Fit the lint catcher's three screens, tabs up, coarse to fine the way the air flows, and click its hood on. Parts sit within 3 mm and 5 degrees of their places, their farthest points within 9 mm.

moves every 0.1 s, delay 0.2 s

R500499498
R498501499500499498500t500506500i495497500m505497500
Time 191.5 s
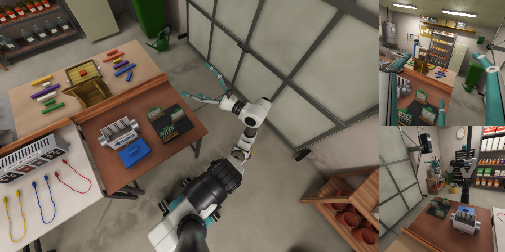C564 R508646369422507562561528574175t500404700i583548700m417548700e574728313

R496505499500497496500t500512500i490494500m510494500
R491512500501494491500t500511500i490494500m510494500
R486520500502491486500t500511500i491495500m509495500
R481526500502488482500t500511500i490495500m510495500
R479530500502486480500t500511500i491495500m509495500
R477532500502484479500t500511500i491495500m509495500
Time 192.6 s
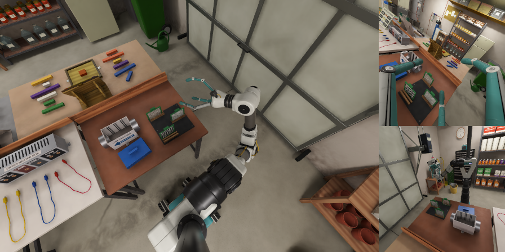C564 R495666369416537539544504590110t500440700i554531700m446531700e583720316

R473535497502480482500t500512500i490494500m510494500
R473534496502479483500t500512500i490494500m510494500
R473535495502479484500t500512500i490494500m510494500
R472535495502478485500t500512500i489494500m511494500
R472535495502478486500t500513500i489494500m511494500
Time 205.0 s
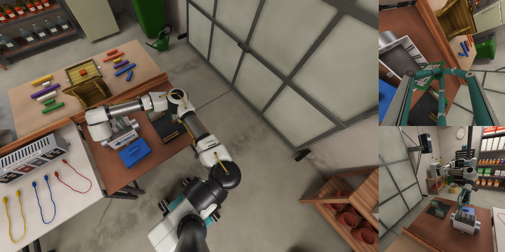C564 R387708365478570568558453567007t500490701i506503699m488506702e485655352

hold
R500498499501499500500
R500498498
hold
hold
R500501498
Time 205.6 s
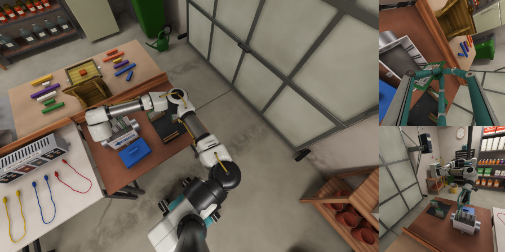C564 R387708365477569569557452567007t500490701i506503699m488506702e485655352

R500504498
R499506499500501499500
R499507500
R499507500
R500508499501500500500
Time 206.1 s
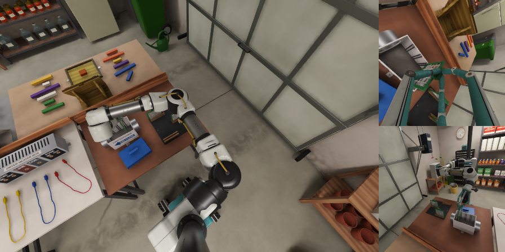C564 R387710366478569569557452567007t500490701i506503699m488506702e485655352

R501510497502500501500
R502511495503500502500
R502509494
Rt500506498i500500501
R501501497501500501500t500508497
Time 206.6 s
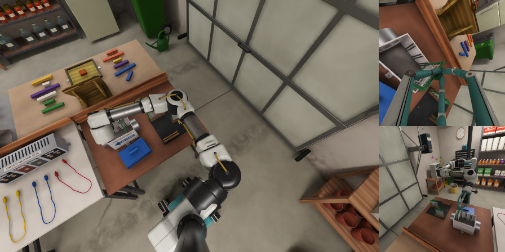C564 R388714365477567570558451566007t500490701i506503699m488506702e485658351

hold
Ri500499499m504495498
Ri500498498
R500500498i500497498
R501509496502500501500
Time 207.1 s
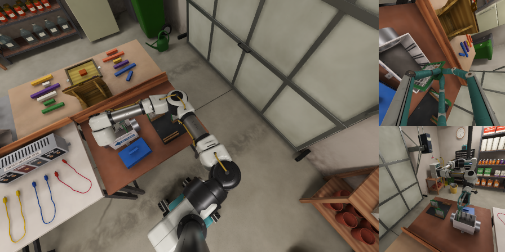C564 R388715365477567571558451565008t500491700i506504699m488507702e485658352

R503520494504500502500e499506499
R503531493504500502500e497505498
R502537495504500502500e497508498
R501540496
R501539498
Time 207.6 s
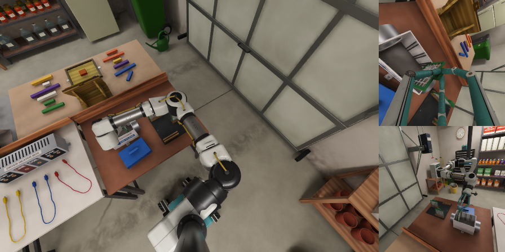C564 R388724364475563574559450563007t500491700i506503698m488507702e484660351

R500535499
R500528499
R500521498
R500514498
hold
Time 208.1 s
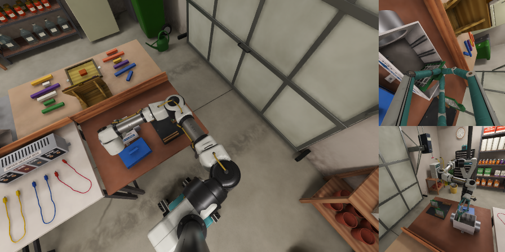C564 R389736364475563574560450563007t500491700i506503698m488507702e483666350

hold
hold
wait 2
Rt500501500i500500501m502497499
Rt500499500i500500501m500500501
R500499498i501500500m499500500
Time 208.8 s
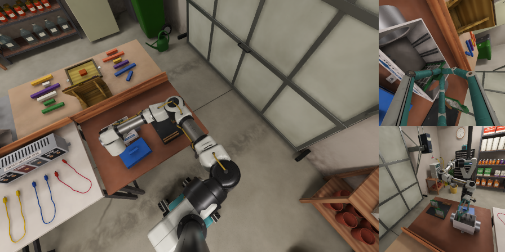C564 R389738364475563574559450563008t500491700i506503699m488508702e483667350

Rt500499499i502501499m499501499
Rt500498499i503502499m498501499
R500498498t500498500i503502500m498501500
R500492499t500492500i507505500m495503499
R502485499t500488500i512507501m492504499
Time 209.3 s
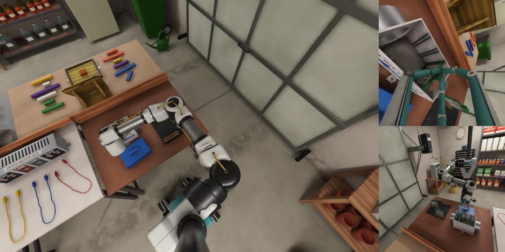C564 R389738363475563574559450563015t500487700i510505698m485509701e483667350

R511475502500504501500m494503499
R521470506499508503500e511480508
R530473509499514505500m500500499e511473508
R536480511499519506500i501501500e508471506
R538488511499523507500e506476504
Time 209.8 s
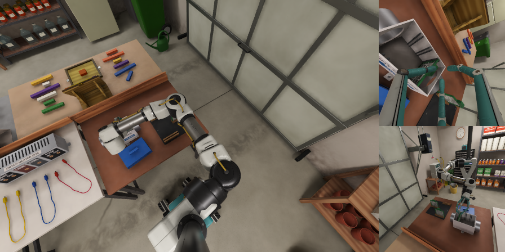C564 R395730366480563575567453557036t500476700i521512699m478512700e486661352

R537492511499524508500e502477501
R537495511499525508500e501477500
R536497511499525508500e503482501
R536498512499526508500e505488502
R536498512499526508500e507489503
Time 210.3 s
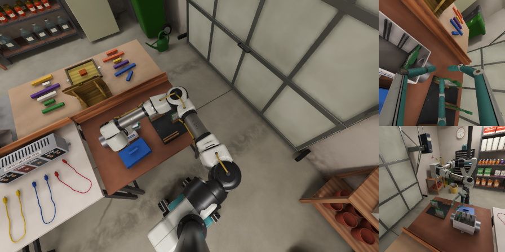C564 R410727370496562578585461535037t500476700i521512699m479512699e487652353

R536498512499525508500e508489503
R536498512500525508500e509486504
R536498512500525508500e509486504
R536499513499525508500e510486504
R536498513499525508500e513486504
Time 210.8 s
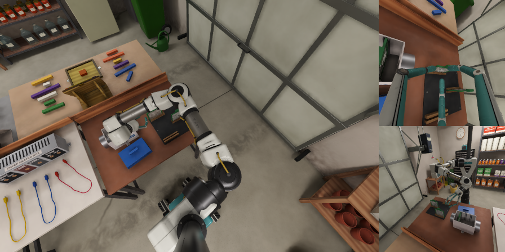C564 R426728376516564575596472504037t500476700i521512699m479512699e490647354

R536497513499525509500e513485504
R537498513499525509500e517489506
R537498513499525509500e523497509
R537498513499525508500e524499509
R537498513499525508500e522494507
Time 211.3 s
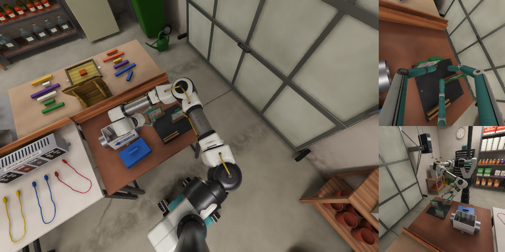C564 R441728381532568566594484471037t500476700i521512699m479512699e496642356

R537498514499525508500e524494507
R536497514499525508500
R537498514499525508500
R538499514499525508500
R540500514499525508500
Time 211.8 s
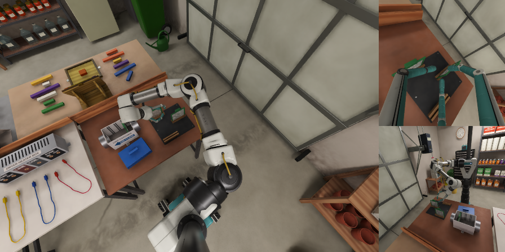C564 R457727386544573551580493441037t500476700i521512699m479512699e507640359

R541501515499524508500
R541503515499520507500
R539506513500515505500
R531508509500510503500
R520509505
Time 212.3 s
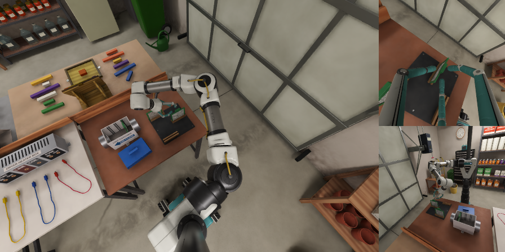C564 R473729391550579536559499420037t500476700i521512699m479512699e521642362

R510506502
R504503500
hold
hold
hold
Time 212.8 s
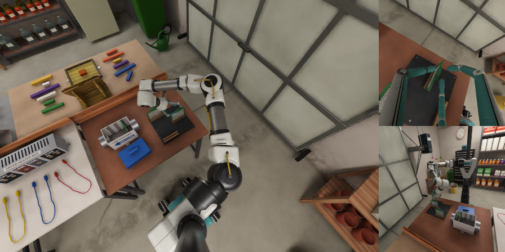C564 R478731392550580534556500417037t500476700i521512699m479512699e525643362

R500503498
R500507498
R500513498
R500517498
R500517499
R500515499
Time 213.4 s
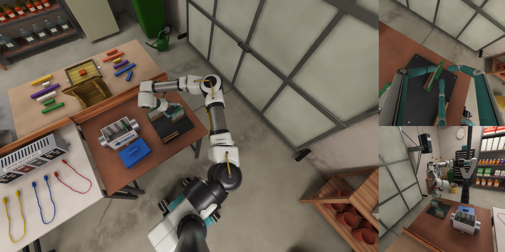C564 R478736392550580534556500417037t500476700i521512699m479512699e525645362

R500511499
R500507498
hold
R500501498
hold
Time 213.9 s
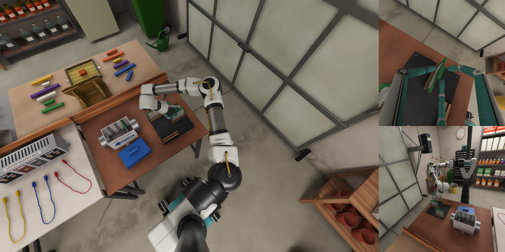C564 R478740392550580534556500417037t500476700i521512699m479512699e524648362

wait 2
Rt500502501i497499501m503498501
hold
Rt500502501i498498501
Rt500503501i498498501m503499501
Rt500503501i497498501m503498501
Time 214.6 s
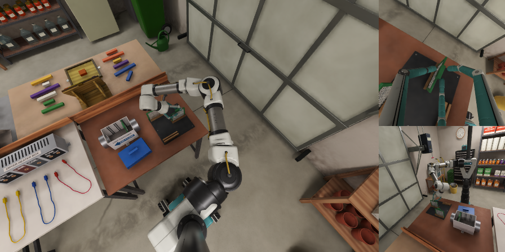C564 R478740392550580534556500417031t500478701i519511700m481511700e524648363

Rt500504500i496498500m504498500
Rt500506499i495498499m505497499
Rt500506499i495497499m505497499
Rt500505499m504497499
Rt500505500i496498500m504497500
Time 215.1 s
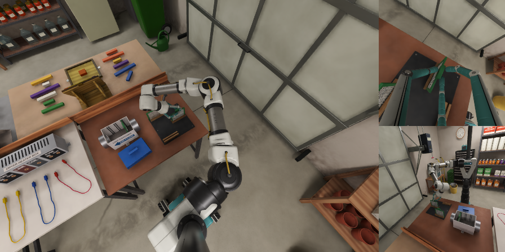C564 R478740392550580534556500417019t500484701i514508700m487508701e524648363

Rt500505499i497497500
Rt500506498m504497499
Rt500508498i495495499m506495498
Rt500508498i494494498
R500498499i495494498m505494498
R500492499
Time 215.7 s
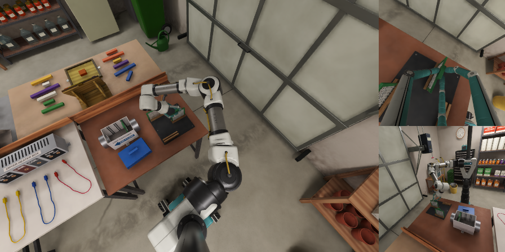C564 R478740392550580534556500417014t500487701i511507701m489507701e524648363

R500483499
R499467498
R498451497500498500500e507476498
R491439494500493500500e507468496
R483434490499488500500e504463494
R472438485499482500500e495459491
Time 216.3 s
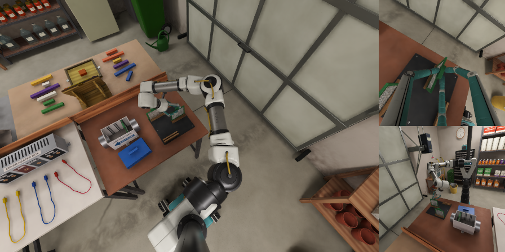C564 R477728392549580535558500418014t500487701i512507701m489507701e526642362

R463444482499478500500e489461490
R455454479499476500500e482468490
R449462476499475499500e477474490
R444471475499474499500
R441479474498474500500
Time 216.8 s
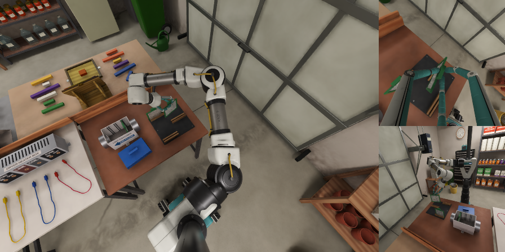C564 R464708387539580545576499435014t500487701i512507701m489507701e521627358

R440485474498474500500
R440489474498474500500
R439493474499473500500
R439495474499473501500
R439497473499473501500
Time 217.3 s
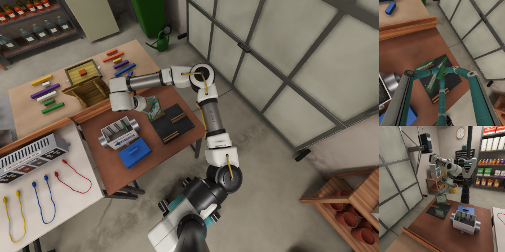C564 R440701378522581554594497466014t500487701i512507701m489507701e508623355

R439498474499473501500
R439498474499473500500
R439499474498474500500
R438499474498474500500
R439499475498474501500
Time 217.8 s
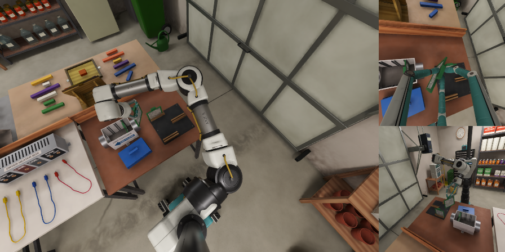C564 R414701369501582557600497503014t500487701i512507701m489507701e496623351

R439498476499473501500
R439499476499473501500
R438501476499475501500
R439503476499478501500
R446510478499484501500
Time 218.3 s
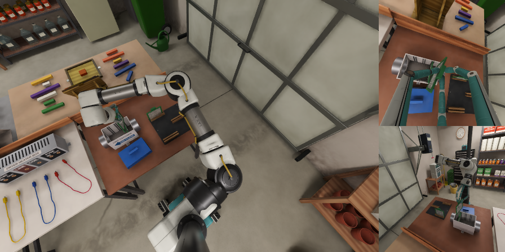C564 R386701359480584550591497541014t500487701i512507701m489507701e485627347

R456515482500489501500
R471518488
R484516493
R494511496500498501500
R498505497
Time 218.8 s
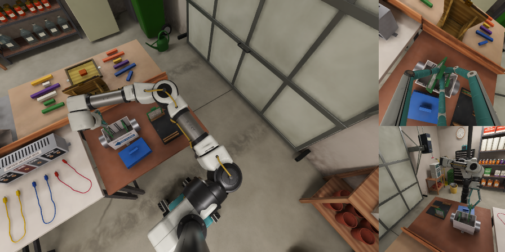C564 R369707353472584546584498554014t500487701i512507701m489507701e475633342

hold
hold
hold
R500502498501500500500
R500504498501501500500
R500506498
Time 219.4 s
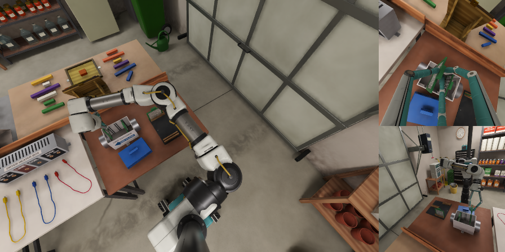C564 R369708352471584546583499555014t500487701i512507701m489507701e475634342

R499506498501501499500
R500506498
R500507498
R500507499
R499507500
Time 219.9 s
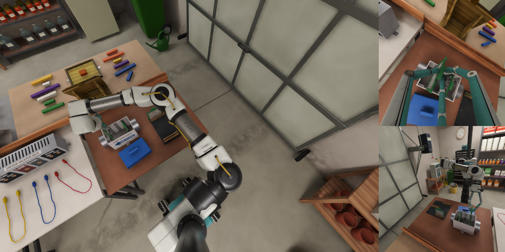C564 R368711352472584547584498555014t500487701i512507701m489507701e474635341

R499507500
R499508499
R501510497502500501500
R503513494503500502500
R504519492505500503500
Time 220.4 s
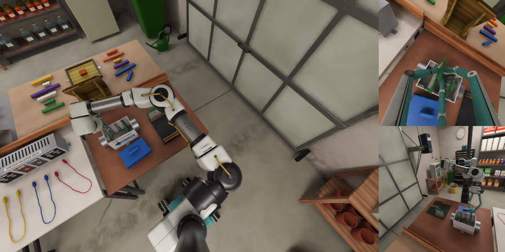C564 R368715353472584547584497554014t500487701i512507701m489507701e473637341

R505525491505500504500
R504532493505500503500
R503538495
R501540496
R501539497
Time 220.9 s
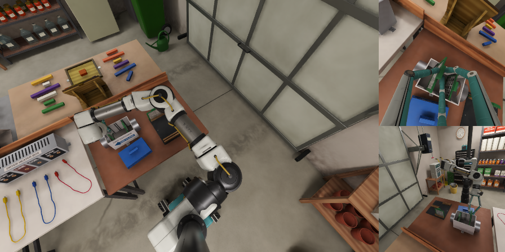C564 R369724351469580552584497554014t500487701i512507701m489507701e472640342

R500535498
R500529498
R500521498
R500513499
R500507499
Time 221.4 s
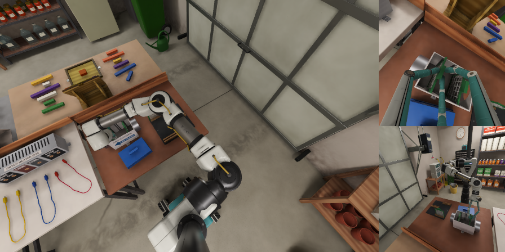C564 R370738350469579552584497554014t500487701i512507701m489507701e470648341

hold
hold
R500499498
hold
hold
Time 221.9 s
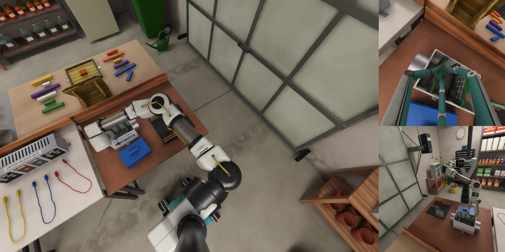C564 R370741350469579552584497554014t500487701i512507701m489507701e470649341

Rt500503499i497498499m503498499
Rt500501500i500500501m500500501
Rt500499500i501500500m499500500
Rt500498500i502500500m498500500
Rt500498499i502501499m498501499
R500498499t500498500i503501500m497501500
R500492499t500494499i506503499m494503499
R501485499t500490499i508504499m492504499
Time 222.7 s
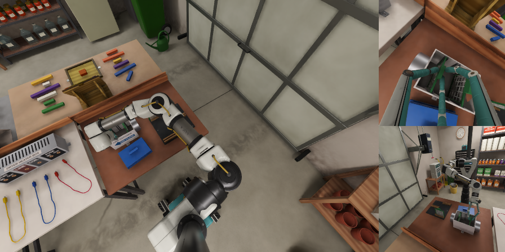C564 R370741350469579552584497554021t500484701i514509701m486509701e470649341

R507474503500504500500t500493499
R514467508500508500500i503501499m497501499
R522469514500515501500i500500499
R527476518501520501500
R530485520501524500500t500501500
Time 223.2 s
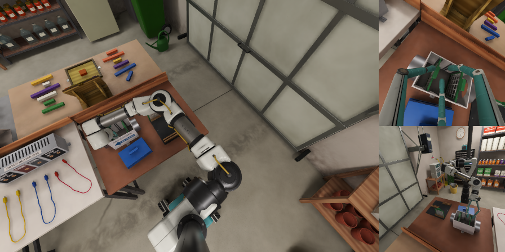C564 R373732353472579555588498548037t500475700i521512700m479512700e472644342

R530490521501525500500
R531494521500526500500
R531496521500526500500
R531498521500526500500
R531499522501526500500
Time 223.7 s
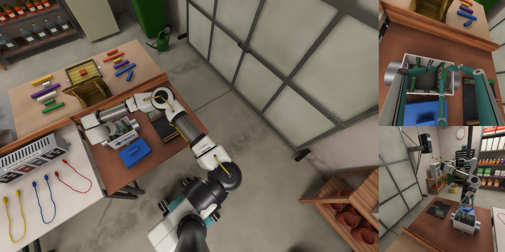C564 R387728362491579561599498516036t500476700i521512700m479512700e474642343

R531499522501526500500
R531499523501526500500
R531498523500526500500
R531498523500526500500
R531498523500526500500
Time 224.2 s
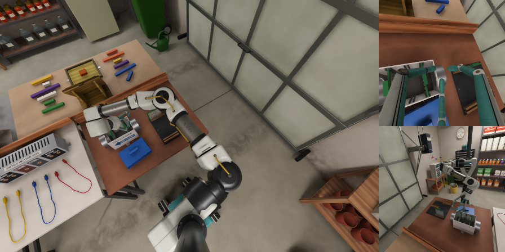C564 R402728373515579560597499477036t500476700i521512700m479512700e475644344

R531499523501526500500
R531499523501526500500
R531500523501525500500
R532499524501525500500
R532500524500526501500
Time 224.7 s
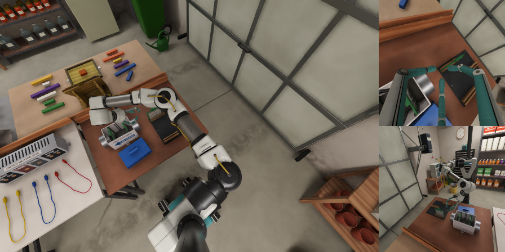C564 R416728382535579551583499444036t500476700i521512700m479512700e477646346

R533500525500526501500
R533502525500525500500
R533503524500521500500
R532505522501516500500
R526506517501510500500
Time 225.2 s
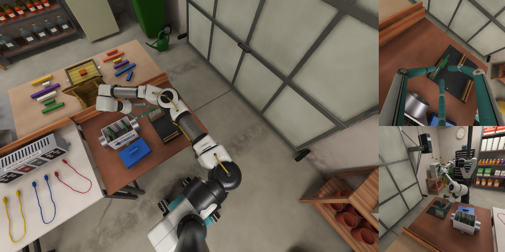C564 R428729390548579538562500422036t500476700i521512700m479512700e479650348

R518507511
R509505505
hold
R501500499
hold
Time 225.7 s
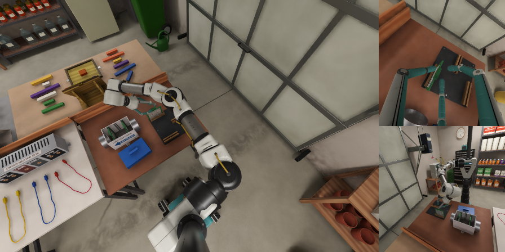C564 R435732395551579534555500417036t500476700i521512700m479512700e483652350

hold
R501503499
R501507499
R501513499500501500500
R500517499
R500518499
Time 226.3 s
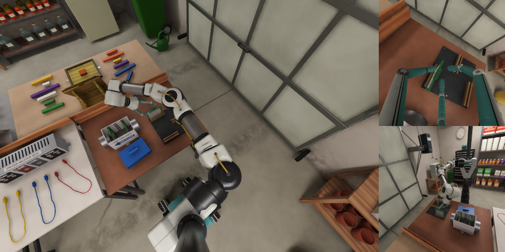C564 R436734395551579534555500416036t500476700i521512700m479512700e483653350

R500516498
R500512498
R500507498
hold
hold
